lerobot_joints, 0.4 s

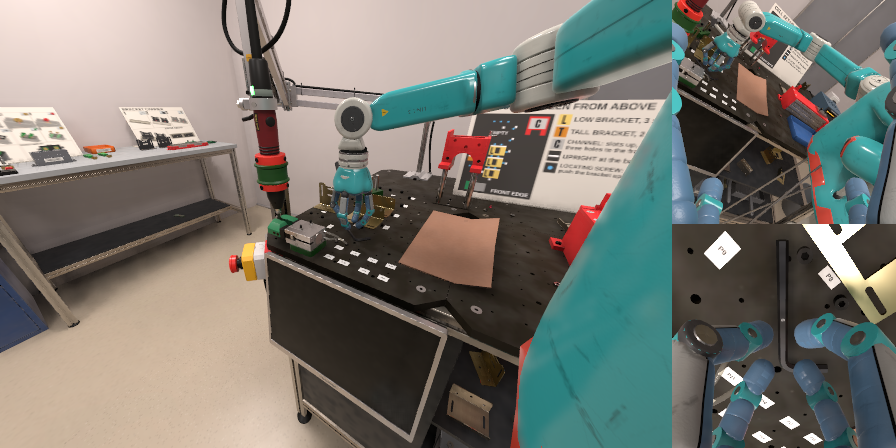R joints 44 72 -55 98 -100 78 17, 434 -418 884, -1 1 -100, -96 -28 0, 23, tips 0 -18 123, 18 0 123, 0 18 123, -18 0 123. L joints 42 81 -45 116 -1 46 -96, 383 177 1176, 0 -100 1, 0 1 100, 126, tips 0 73 123, 73 0 123, 0 -73 123, -73 0 123. Torso joints 494. Base. Head -46 28. Camera 140 -66 1116, 62 -64 -46, -72 -70 0
{"right_j1.pos": 43.9, "right_j2.pos": 72.3, "right_j3.pos": -54.6, "right_j4.pos": 97.9, "right_j5.pos": -100.5, "right_j6.pos": 78.4, "right_j7.pos": 17.4, "right_grip.pos": 18, "right_thumb_x.pos": 0.0, "right_thumb_y.pos": -18.1, "right_thumb_z.pos": 122.8, "right_index_x.pos": 17.9, "right_index_y.pos": 0.0, "right_index_z.pos": 123.2, "right_middle_x.pos": 0.0, "right_middle_y.pos": 17.9, "right_middle_z.pos": 122.9, "right_ring_x.pos": -17.9, "right_ring_y.pos": 0.0, "right_ring_z.pos": 123.2, "left_j1.pos": 42.3, "left_j2.pos": 80.8, "left_j3.pos": -45.4, "left_j4.pos": 116.5, "left_j5.pos": -0.9, "left_j6.pos": 46.2, "left_j7.pos": -96.0, "left_grip.pos": 100, "left_thumb_x.pos": 0.0, "left_thumb_y.pos": 72.7, "left_thumb_z.pos": 123.1, "left_index_x.pos": 72.8, "left_index_y.pos": 0.0, "left_index_z.pos": 123.1, "left_middle_x.pos": 0.0, "left_middle_y.pos": -72.8, "left_middle_z.pos": 123.1, "left_ring_x.pos": -72.8, "left_ring_y.pos": 0.0, "left_ring_z.pos": 123.1, "t1.pos": 494.0, "forward.pos": 0.0, "left.pos": 0.0, "turn_left.pos": 0.0, "pan.pos": -45.8, "tilt.pos": 27.5}

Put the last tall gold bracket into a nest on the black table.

{"right_j1.pos": 42.4, "right_j2.pos": 70.4, "right_j3.pos": -55.8, "right_j4.pos": 96.3, "right_j5.pos": -102.9, "right_j6.pos": 76.2, "right_j7.pos": 17.3, "right_grip.pos": 18, "right_thumb_x.pos": 0.0, "right_thumb_y.pos": -18.0, "right_thumb_z.pos": 122.8, "right_index_x.pos": 18.3, "right_index_y.pos": 0.0, "right_index_z.pos": 123.1, "right_middle_x.pos": 0.0, "right_middle_y.pos": 18.1, "right_middle_z.pos": 123.1, "right_ring_x.pos": -17.9, "right_ring_y.pos": 0.0, "right_ring_z.pos": 123.1, "left_j1.pos": 42.3, "left_j2.pos": 80.8, "left_j3.pos": -45.4, "left_j4.pos": 116.4, "left_j5.pos": -0.9, "left_j6.pos": 46.2, "left_j7.pos": -96.0, "left_grip.pos": 100, "left_thumb_x.pos": 0.0, "left_thumb_y.pos": 72.7, "left_thumb_z.pos": 123.1, "left_index_x.pos": 72.8, "left_index_y.pos": 0.0, "left_index_z.pos": 123.1, "left_middle_x.pos": 0.0, "left_middle_y.pos": -72.8, "left_middle_z.pos": 123.1, "left_ring_x.pos": -72.8, "left_ring_y.pos": 0.0, "left_ring_z.pos": 123.1, "t1.pos": 494.0, "forward.pos": 0.0, "left.pos": 0.0, "turn_left.pos": 0.0, "pan.pos": -45.7, "tilt.pos": 27.5}
